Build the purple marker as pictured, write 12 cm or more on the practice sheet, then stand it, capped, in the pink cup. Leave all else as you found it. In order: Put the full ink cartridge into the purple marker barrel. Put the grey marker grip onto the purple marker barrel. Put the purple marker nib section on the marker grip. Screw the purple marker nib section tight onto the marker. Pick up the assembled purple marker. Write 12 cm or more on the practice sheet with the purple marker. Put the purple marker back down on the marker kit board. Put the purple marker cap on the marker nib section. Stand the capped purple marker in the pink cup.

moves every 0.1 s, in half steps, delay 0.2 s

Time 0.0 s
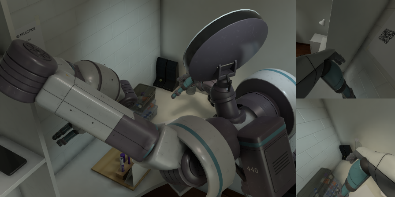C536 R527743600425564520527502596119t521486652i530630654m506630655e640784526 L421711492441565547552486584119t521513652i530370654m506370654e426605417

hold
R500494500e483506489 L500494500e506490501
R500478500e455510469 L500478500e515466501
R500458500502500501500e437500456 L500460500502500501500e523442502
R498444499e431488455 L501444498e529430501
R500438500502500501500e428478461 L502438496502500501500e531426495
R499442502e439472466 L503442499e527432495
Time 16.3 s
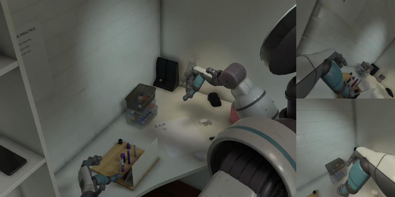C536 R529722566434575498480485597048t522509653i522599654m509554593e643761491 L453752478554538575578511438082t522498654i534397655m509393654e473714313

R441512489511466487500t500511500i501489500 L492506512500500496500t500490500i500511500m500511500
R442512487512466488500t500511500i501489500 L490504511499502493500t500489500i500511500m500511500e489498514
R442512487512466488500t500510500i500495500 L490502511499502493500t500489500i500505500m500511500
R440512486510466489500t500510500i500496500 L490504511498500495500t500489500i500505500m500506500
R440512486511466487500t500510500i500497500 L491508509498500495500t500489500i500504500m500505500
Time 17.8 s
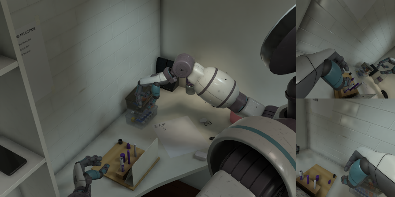C536 R484734555478596484407485534007t521538653i524577654m509554593e619736528 L447755485560531574577500437016t522459651i533423653m509422652e470717322

R436524495512468488500
R435526497512468490500
R434528499511468487500
R434530499511466487500
R431532500512466488500
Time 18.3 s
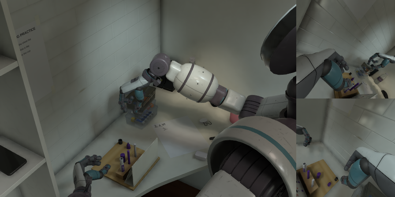C536 R468741554494599490400494503010t522536653i523580655m509554593e599726532 L448755485560531574577500437030t522467653i533417654m509417654e470717322

R433534501512468488500
R437530501512470488500
R461518499508482493500
hold
hold
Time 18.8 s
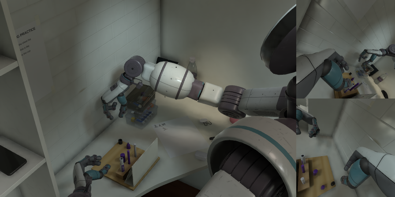C536 R453749555506600499403506477010t522536653i523580655m509554593e581716532 L447755485560531574577500437030t522467653i533417654m509417654e470717322

hold
R501500503499500502500
hold
hold
hold
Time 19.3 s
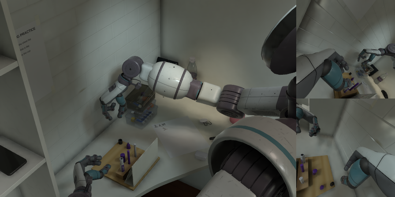C536 R453749555506600499403505476010t522536653i523580655m509554593e579714532 L448755485560531574577500437030t522467653i533417654m509417654e470717322

hold
R516502463502496501500
R531506426501492503500
R540510408500490504500
R539506410500490504500
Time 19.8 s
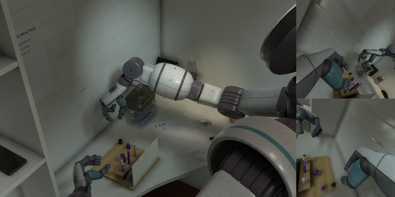C536 R455750548505600500404505474010t522536653i523580655m509554593e583719531 L447755485560531574577500437030t522467653i533417654m509417654e470717322

R539508410500490504500
R537512409498490504500
R535516419499492502500
R531520431499494502500
R524528447
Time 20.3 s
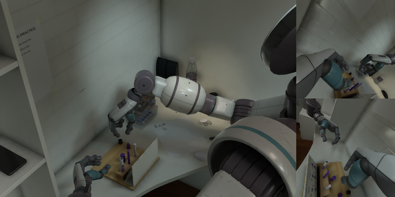C536 R465752525500600501406501466010t522536653i523580655m509554593e595731526 L447755485560531574577500437030t522467653i533417654m509417654e470717322

R517532464498498499500
R509520482
R503508495
hold
hold
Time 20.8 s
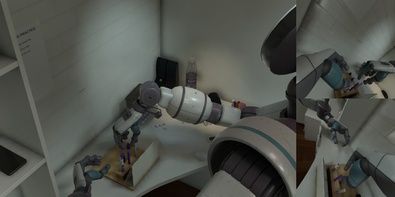C536 R469758517500600501406500465010t522536653i523580655m509554593e600735523 L447754485560531574577500437030t522467653i533417654m509417654e470717322

hold
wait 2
R499522502
R499542502
R500550500
R498536499
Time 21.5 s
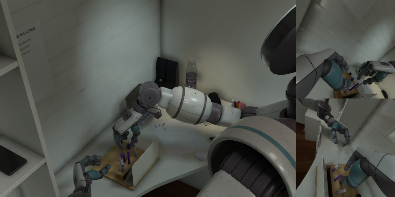C536 R469759517500600501406500465010t522536653i523580655m509554593e600736523 L447754485560531574577500437030t522467653i533417654m509417654e470717322

R498520499
hold
hold
Rt500501500i500499500
Rt500504500i500496500
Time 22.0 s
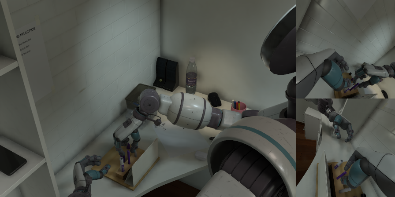C536 R468767517500600500406500465010t522536653i523580655m509554593e601738521 L447755485560531574577500437030t522467653i533417654m509417654e470717322

hold
Ri500496500
Rt500503500i501496500
Ri500496500
Rt499503500i500496500
Rt499503500i500496500
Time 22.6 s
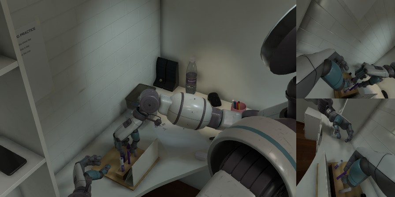C536 R468767517500600500406500465004t522541653i524575655m509554593e601738521 L447755485560531574577500437030t522467653i533417654m509417654e470717322

Ri501496500
Rt500499500i500499500
Rt501504499i501495498m500500499
Rt501510497i501490496m500499496
Rt502514495i502487495
